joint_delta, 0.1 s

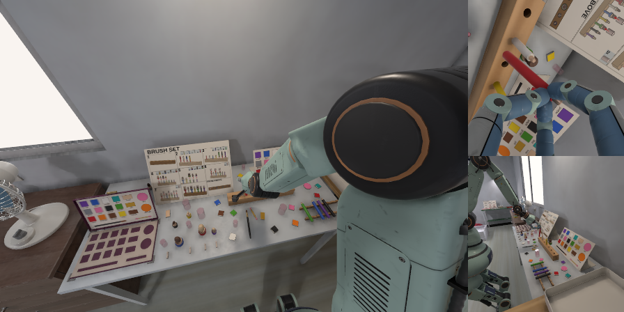R joints -8 13 133 20 -17 -14, 485 46 166, 66 0 -75, 75 -1 66, 2, tips 0 -4 144, 11 4 146, -10 4 146. Torso joints 255. Base. Camera 56 193 730, 73 -15 -67, -20 -98 0

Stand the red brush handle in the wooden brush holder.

R430551514525347531498t500504498i489497495m511495494
